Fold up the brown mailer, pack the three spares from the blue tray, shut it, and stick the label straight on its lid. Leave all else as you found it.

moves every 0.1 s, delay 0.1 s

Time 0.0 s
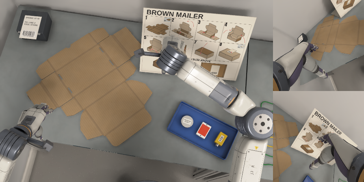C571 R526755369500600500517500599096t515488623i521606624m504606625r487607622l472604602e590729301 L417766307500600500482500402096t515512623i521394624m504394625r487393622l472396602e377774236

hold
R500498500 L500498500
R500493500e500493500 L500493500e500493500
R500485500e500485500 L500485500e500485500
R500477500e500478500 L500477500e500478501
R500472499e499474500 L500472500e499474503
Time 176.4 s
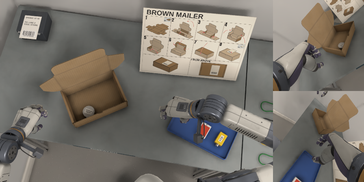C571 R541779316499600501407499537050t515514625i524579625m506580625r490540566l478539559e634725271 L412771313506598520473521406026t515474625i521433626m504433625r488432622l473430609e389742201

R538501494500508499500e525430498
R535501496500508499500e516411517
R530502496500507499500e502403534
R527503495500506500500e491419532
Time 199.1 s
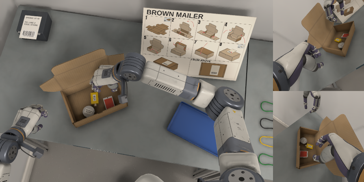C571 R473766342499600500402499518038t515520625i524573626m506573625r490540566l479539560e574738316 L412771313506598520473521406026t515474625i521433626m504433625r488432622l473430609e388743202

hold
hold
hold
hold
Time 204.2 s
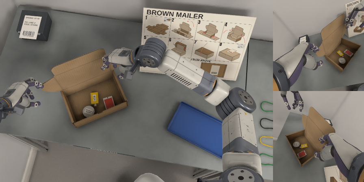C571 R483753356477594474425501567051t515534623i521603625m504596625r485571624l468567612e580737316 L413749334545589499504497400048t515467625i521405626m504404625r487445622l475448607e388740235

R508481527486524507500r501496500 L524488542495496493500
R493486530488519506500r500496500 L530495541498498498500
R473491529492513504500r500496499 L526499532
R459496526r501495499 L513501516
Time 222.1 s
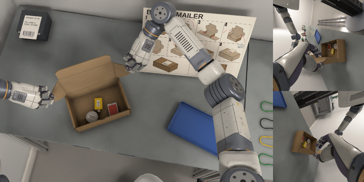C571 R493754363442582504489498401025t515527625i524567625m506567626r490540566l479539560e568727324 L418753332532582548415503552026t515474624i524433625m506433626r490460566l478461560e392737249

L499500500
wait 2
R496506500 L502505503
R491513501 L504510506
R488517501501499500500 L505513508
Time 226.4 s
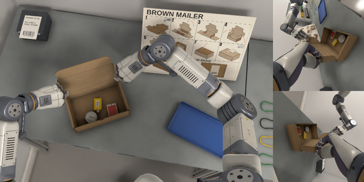C571 R484764357460582541429501429000t515540625i524553625m507554625r490542556l478542551e582743310 L428763336493581558401500489000t515462625i524449625m506448626r490457556l478459551e397750233

R489500492500528501500 L512500503501474500500e518517495
R489500494500527501500 L512501504501473500500
R488500495500527500500 L512500506500473500500
R487500496500527500500 L512500507500473500500
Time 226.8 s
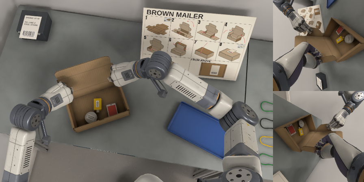C571 R481763355477581553408500460000t515540625i524553625m507554625r490542556l478542551e581748305 L432763337473581552411500454000t515462625i524449625m506449626r490457556l478459551e405757233

R487500497500528500500 L509500505501478500500
R487501498500528500500 L506501502502486500500
R489501498501524500500 L502502497503498501500
R492501497502517500500 L499503491504512502500
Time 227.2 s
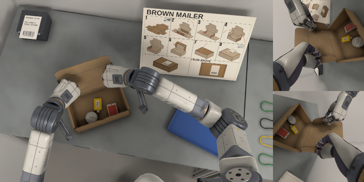C571 R477763354497581558400499497000t515540625i524553625m507554625r490542556l478542551e571754301 L435763339461580545426502433000t515462625i524449625m506449626r490457556l478459551e412761233

R499501496503504500500 L496503489504516503500t501485494i498505498l500499500
R507503494505489500500
R511503495505484500500
R508502498503489501500 L502501501500501500500
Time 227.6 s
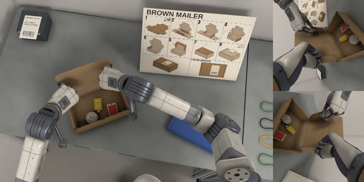C571 R477764352497578562400499497000t515540625i524553625m507554625r490542556l478542551e576755300 L434764336466577554417502445000t514462624i524449625m506449626r490457556l478458551e406758228

R502501500
hold
hold
hold
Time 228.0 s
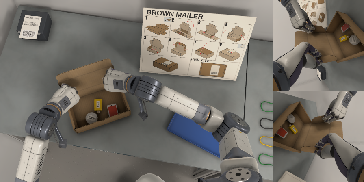C571 R478764352492577563400498491000t515540625i524553625m507554625r490542556l478542551e577754300 L434764336466577555416502445000t514462624i523449625m506449626r490457556l478458551e406758228

R504505493506495497500 L503505493503505506500
R507510485512491494500t503516494r500501500 L505509485506509512500
R508514480516490493500 L506514479508510515500
R506516481517491494500 L505516480509509516500m500506498
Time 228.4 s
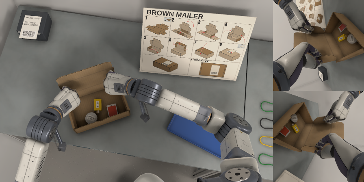C571 R480766348490569572402505482000t516540625i524553625m507553625r490543556l478542551e582755298 L435766331462568563412495453000t515462624i524448626m506450625r490457556l478458551e404758221

R506518482518492494500 L505517482510507516500e502502467
R506520484518494494500 L505519484511506515500e506503467
R506521485518495495500m499496498 L505520486511506515500e509503467
R506522486518495495500 L504521486511505515500m499503498e510503468
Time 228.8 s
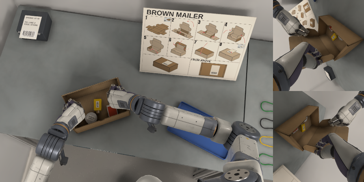C571 R482771342488552584404516477000t516540625i524554626m507552624r490543556l478542551e588758290 L437771325457552574410484459000t515463624i524448626m506451625r490457556l478458551e405758207

R506523488517496497500 L503522488511504513500e514504469
R505524489515497499500m500498499 L503523489511502510500e517505470
R504524491514499500500 L503523491511501508500t499484494i498508497m500502499e521506472
R504525492513499500500 L503523492510501508500e525507475
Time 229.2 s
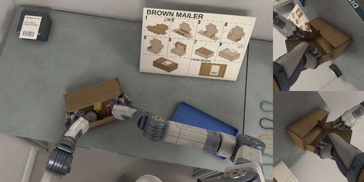C571 R484779337485530594406524477000t517540625i524554626m506551624r490543556l478542551e592762279 L438779320453530583412476459000t516463624i524447626m506452625r490457556l478458551e411760196

R503525493513500501500 L502524493511500508500e530508477
R503525495513500501500 L501523495511500508500e531508480
R501518496509500500500 L501516497507500506500
Rt500517493m500499500 L501507499t497484494m500501500
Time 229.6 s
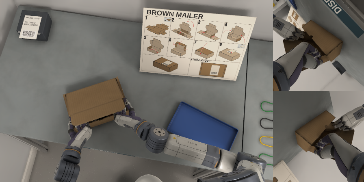C571 R486786335485515598405526481000t517539625i524555626m506551624r490543556l478542551e592766265 L438787318451515586414473456000t516463624i524447626m506452624r490457556l478458551e422763188

hold
R500503500 L500500501500500500500
hold
hold
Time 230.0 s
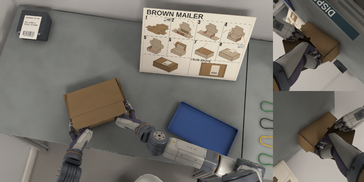C571 R486787335485513598406527481000t517539625i524555626m506551624r490543556l478542551e592766264 L438787318451513586414473456000t516463624i524447626m506451625r490457556l478458551e422763188

L501500501
R499497501497499499500t500518494m500500501 L499495502497501499500
R498488504492498497500 L497486505493502497500
R497480507488497496500 L495478508489503496500
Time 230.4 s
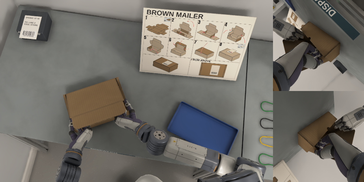C571 R485785335484517597406527479000t517539625i524555626m507552625r490543556l478542551e593765269 L438785318453517586413473458000t516463624i523447626m506451625r490457556l478458551e417761189

R497479509486496495500 L494476509486504494500
R498479510485495496500 L493477509486505493500t496484494m500501499
R498479511484495497500 L493477510486506492500
R499483509487496498500 L495482508489505494500
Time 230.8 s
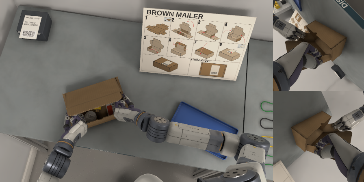C571 R484776339479539590409526467000t517540625i524555626m507552626r490543556l478542551e595755288 L436776322462539584408474470000t515462624i523447626m506450625r490457556l478458551e398752202

Rt499517493i498491496m499498498
R500498501497499499500 L500497501
hold
L500499500500500500500
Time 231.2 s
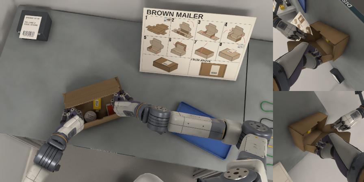C571 R484775340478543588410525465000t516540625i525555625m506552625r490543556l478542551e596752293 L435775323463542583407475472000t515462624i523447626m506450625r490457556l478458551e393748205

L500500500
Rm500499500
Rt499513496i498493498 Lt497488496i499506498m500502499
Rt500504499i499498500 Lt499496499i500502499m500501500
Rt500499500i500501500m500501500 Lt500501500i500499500m500499500
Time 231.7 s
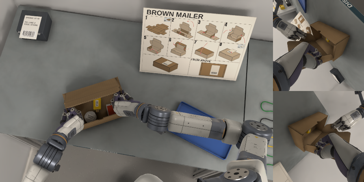C571 R484775340478543588410525465000t516539625i524555626m506552625r490543556l478542551e596752293 L435775323464542583407475472000t515463625i524447626m506450625r490457556l478458551e393748205

Rt500497500i500503500m500503500 Lt500503500i500497500m500497500
Rt500496500i501506500m500506500 Lt499504500i499495500m500494500
Rt499489499i500512499m500511500r500499502l500499501 Lt499511499i499487499m500486500r500502504l501502503
Rt499491499i500508499r500498506l501498505 Li500490500r500501504l500501503
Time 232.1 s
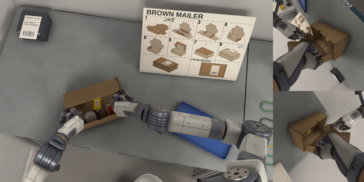C571 R484775340478543588410525465008t516535625i525560626m506557625r490543556l478541551e595752293 L435775323464542583407475472008t515467625i523443626m506445625r490457556l478458551e393748205

Rt499494499i499504500m500506500r500499504l500499504 Lt500503500r500502507l501502505
Rt500499500l500499503 Lr500501504l500501503
Rr500500502l500500502 Lr500500503
Lr500500502l500500502
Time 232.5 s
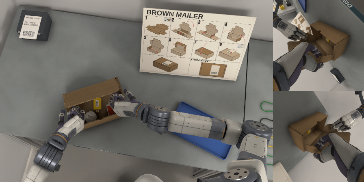C571 R484775340478543588410525465022t515528624i524566626m506565625r490541561l478540556e595752293 L435775323464542583407475472023t514472624i523434626m506435625r490459563l478460556e393748205

Rr500500502l501500502 Lr500500502
Rr500500502 Lr500500502
Rr500500502l500500502 Lr500500502l501500502
Rr500500502l500500502
hold
R501498496r500499501 L502498496
R503494488r500499501 L505494489
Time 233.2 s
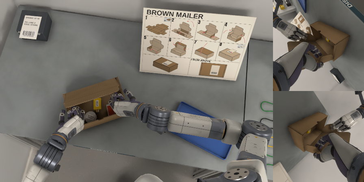C571 R484775340478543588410525465022t515528625i524566626m506565625r490541565l478539560e596752293 L435775323464542583407475472022t515472625i523434626m506435625r490459566l479460559e393748205

R505491481 L508491482
R506489478 L509489479e504500484
R506489479 L509490479e504500484
R506490479 L509490480
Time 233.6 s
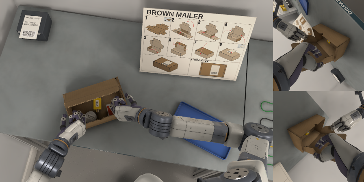C571 R486771332478543588410525465022t515528625i524566626m506565625r490540566l478539560e598753290 L439771315464542583407475472022t515472625i523434626m506435625r490459566l479460559e394748199

R505493484 L507492485
hold
R500499498 L501499498
hold
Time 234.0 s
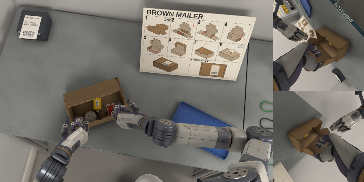C571 R488769327478543588410525465022t515528625i524566626m506565625r490540566l478539560e599753288 L441768311463542583407475472022t515472625i523434626m506435625r490459566l479460559e394747196

hold
hold
Rt499496501i500506501m500503501r500500501
Rt499484502i500518502m500513502r500498512l501498505
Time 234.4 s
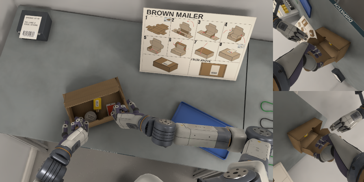C571 R487769327478543588410525465024t515528625i524567626m506566625r490540566l478539560e599753288 L441768311463542583407475472022t515472625i523434626m506435625r490459566l479460559e394747196

Rt499470501i498531501m499527503r498512541l501500525
Rt500467498i497531498m499531501r496539553l497524545
Rt501476496m498522499r497564538l492559538
Ri499509497m499516497r500547515l493561515
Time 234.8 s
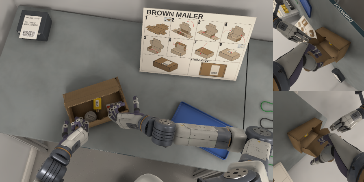C571 R487769327478543588410525465092t515493625i521602626m505598627r486577622l475564608e599753288 L441768311464542583407475472022t515472625i523434626m506435625r490459566l479460559e394747196

Rr501524500l496536497
Rr501512498l500514493
Rt500499500
Rr500505499l500504498
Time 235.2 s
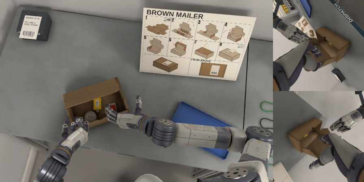C571 R487769327478543588410525465096t515488623i521602625m504606625r488606622l472603603e599753288 L441768311464542583407475472022t515472625i523434626m506435625r490459566l479460559e394747196

Rl500500501
R500499499499501501500t500511501i500497500m500494500r500494500l500496502 L498500501498500499500t500494500i500507500m500505500
R499492498491504508500t500512501i500490500m500488500r500488500l500492504 L489497504490499492500
R497484496483508515500t500514501m500488500r500488500 L478493507480499484500t500494500i500507499m500505500
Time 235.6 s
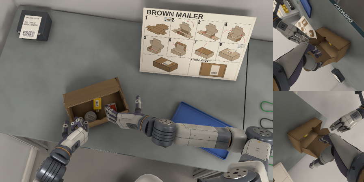C571 R487768327478545586408521466087t515497624i521597627m504600625r488600622l472600604e599754288 L440768311465547581407477473014t515468625i524439626m506438625r490459566l479460559e392745198

R496479496478510520500t500512500i500493499m500488500r500489500l500493503 L470489510474498480500t500495500i500507499m500505500
R496479495477511521500t500513500i500492499m500488500r500488500l501484503 L468489511473498479500t500495500i500506500m500505500e472466529
R497478495477511521500t500512500i500489500m500488500r500488500l501480503 L469490511473498479500t500495500i500505500m500505500e484479527
R498479494477511520500t500512500i500489500m500488500r500488500l500484501 L471490510474498478500t500495500i500504500m500505500
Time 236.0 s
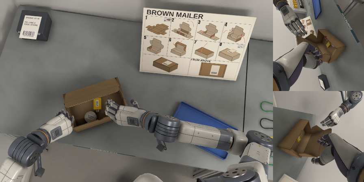C571 R486760325474564573403485479057t515512624i521585625m504584625r488584622l473582609e598757283 L428766314481580557403494476001t515462625i524447626m506444626r490459566l479460559e380732210

R498480495477511520500t500510500i500488500m500488500r500488500l500488500e492513480 L471490510474498478500t500496500
R497480496477511521500t500509500i500488500m500488500r500488500l500495500 L471491512474498478500t501495498i499504499m500503499r500500499
R497480496477511521500t500498500i500498500m500499500r500495500l500499500 L471494518474497478500t501490496i499506498m500505497r500500497l500500498
R497480496477511520500t500504499i500497499m500498499r500495500l500498500 L474498525476496480500t502485494i498508497m500507496
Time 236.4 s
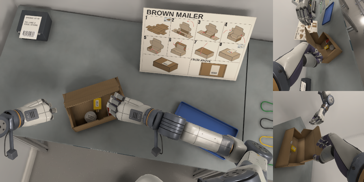C571 R484753322463575555411455503035t515522625i521572626m504572625r488571622l472572609e595762276 L417763318506597525405513471000t515458624i524450625m506448625r490459565l479460559e380731223

R498481496477511520500t500504500i500495500m500496500 L482504538482493485500t501494498i499503499m500502499r500500497l501500497
R497481496477512519500t500504500i500495500m500495500 L492511549490489492500t500497499i499502499m500501500r500500497
R494481496477515514500t500499500i500501500m500501500 L500516555496487497500r500500497l500500498
R488482498477518506500t500506499i500497500m500499500 L503518556499487500500r500499498l500499498
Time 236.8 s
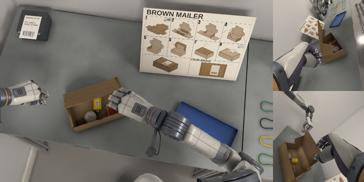C571 R483745320452579537427440534029t515524624i521569625m504569625r488568622l472570609e585768266 L413766335520598509412522457000t515458624i524450625m507448625r490459561l479460556e387734243

R481485501479519494500t499500500i500499500m499500500e430508521 L510521553500489501500
R476488504482520486500t500505499i500496499m500498499e432492552 L517525548500490501500
R473490506488524485500t500499500i500499500m500500501e438482558 L529529540
R473493505495527490500i500501500m500499500e441483537 L538532532501496501500
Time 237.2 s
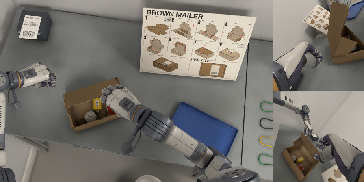C571 R473740321474593527439462570025t515527624i521566625m504569625r488568622l472570609e558767280 L422776356519598510418521446000t515458624i524450625m507448625r490459560l479459554e397735259

R475498502506526499500e461493508 L543532524
R477502499515524506500e481503488 L542530519
R480505499521521511500e497508479 L528519512l500500501
R483506500522518512500e500508480
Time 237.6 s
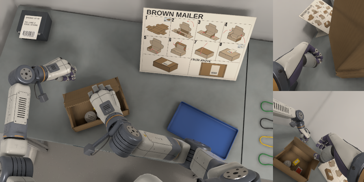C571 R465740322479585548464447577026t515526624i521568625m504568625r488568622l472570609e547767279 L435786362518598511419521446000t515458624i524450625m507448625r490459560l479459554e407739266

R489505500516511508500e502505488
hold
hold
R501500501
